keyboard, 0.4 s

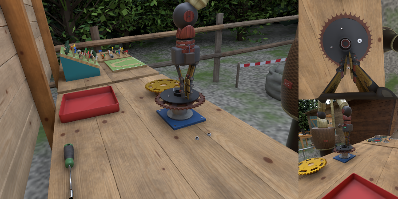R 117 306 708, 0 100 -1, 98 0 20, 7. Base. Camera 435, -3 41 91, 100 8 0

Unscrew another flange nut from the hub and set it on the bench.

> d1 q20 z12
